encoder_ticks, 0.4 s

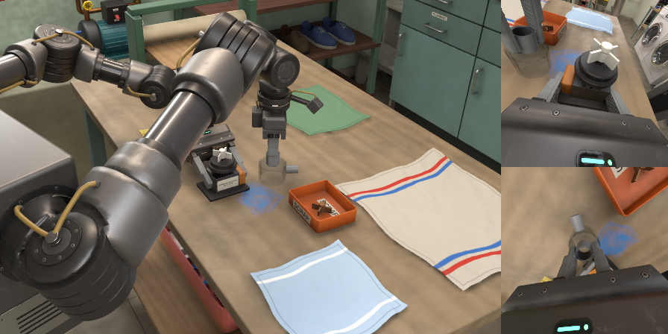R joints 115 -11 -144 56 -48 51 -147, 652 -52 65, 0 0 -100, -74 -67 0, 28. L joints 88 24 -111 76 -14 50 -117, 568 8 24, -28 -87 -41, -95 30 0, 72. Torso joints 641. Camera -175 -752 736, 62 57 -54, 68 -73 1
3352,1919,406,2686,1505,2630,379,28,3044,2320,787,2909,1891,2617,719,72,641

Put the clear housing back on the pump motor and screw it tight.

3429,1899,390,2648,1460,2737,422,22,3045,2315,784,2909,1888,2611,719,62,641
